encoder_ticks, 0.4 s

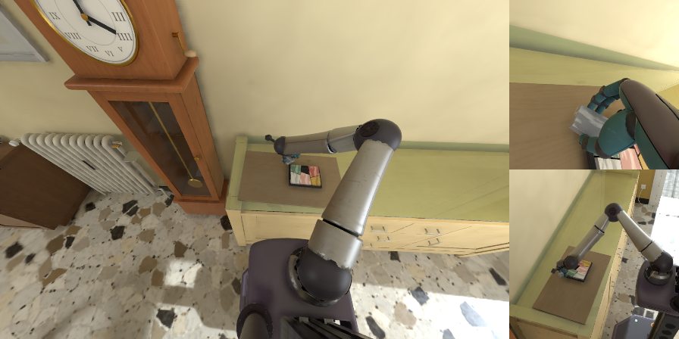R joints 26 64 48 95 74 -58 -64, 623 3 80, 1 0 -100, 77 -64 1, 38, tips 15 19 124, 23 71 125, 6 73 125, -10 42 56, -22 42 51. Torso joints 847. Base. Camera 16 157 820, 58 3 -82, 5 -100 0
2341,2779,2591,3131,2888,1387,1319,38,15,19,124,23,71,125,6,73,125,-10,42,56,-22,42,51,847,0,0,2048

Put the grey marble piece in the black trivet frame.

2344,2791,2589,3093,2998,1243,1474,23,16,34,122,23,65,124,6,65,123,-11,42,57,-21,42,51,848,0,0,2048
